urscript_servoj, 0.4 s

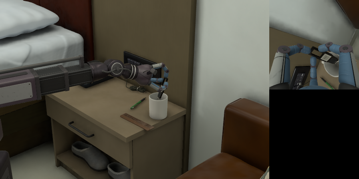R joints 60 89 77 -15 -23 -164, 442 -736 673, 37 -85 -37, -15 34 -93, 27, tips 0 -19 130, 21 9 132, -20 9 132. Torso joints 285. Camera -1244 -699 1431, 90 5 -43, 5 -100 -1
servoj([1.0511, 0.089, 0.077, -0.2697, -0.3973, -2.8567])
rq_move(207)
set_thumb([0.000, -0.019, 0.130])
set_index([0.021, 0.009, 0.132])
set_middle([-0.020, 0.009, 0.132])
set_torso([0.285])

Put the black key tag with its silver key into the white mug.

servoj([1.0509, 0.089, 0.076, -0.2849, -0.3795, -2.8427])
rq_move(234)
set_thumb([0.000, -0.018, 0.130])
set_index([0.012, 0.007, 0.127])
set_middle([-0.011, 0.007, 0.128])
set_torso([0.259])
